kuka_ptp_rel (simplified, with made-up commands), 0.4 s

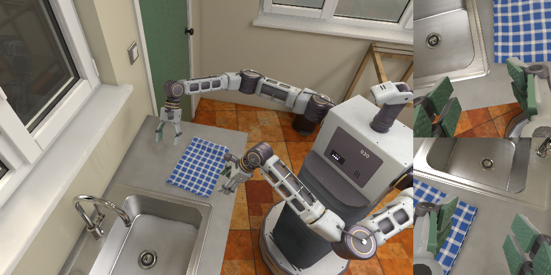R joints 89 68 -75 68 109 -78 -45, 688 -518 1137, 41 41 -82, 70 -71 0, 70. L joints 84 2 -71 83 65 -85 36, 585 -203 1126, 35 -30 -88, -65 -76 0, 70. Torso joints 363. Camera 974 276 2090, -35 -56 -75, -85 52 1

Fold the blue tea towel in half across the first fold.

END
